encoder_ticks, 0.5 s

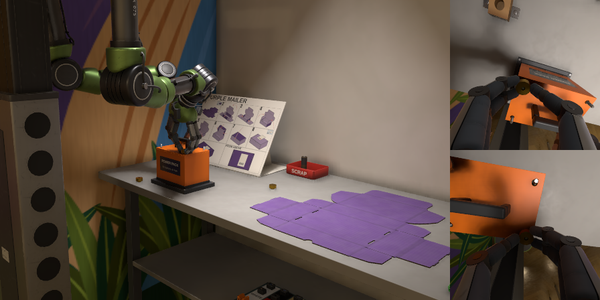R joints -16 -8 103 39 -92 95, 383 -62 945, 0 -1 -100, 24 -97 1, 16, tips 0 -17 144, 12 16 146, -12 16 146. L joints -14 0 95 35 -77 113, 465 61 944, 0 2 -100, 20 -98 -1, 15, tips 0 15 144, 12 -17 146, -12 -16 145. Torso joints 813. Base. Camera -584 -1236 1285, 68 70 -22, 72 -70 1
1864,1959,3217,2496,999,3129,16,0,-17,144,12,16,146,-12,16,146,1885,2045,3126,2451,1169,3336,15,0,15,144,12,-17,146,-12,-16,145,813,0,0,2048

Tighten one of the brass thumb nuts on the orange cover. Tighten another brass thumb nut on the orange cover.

1815,1875,3290,2352,1329,3588,2,0,-18,144,12,17,146,-12,17,146,1892,2137,3020,2487,859,2926,14,0,16,144,12,-18,146,-12,-17,146,813,0,0,2048
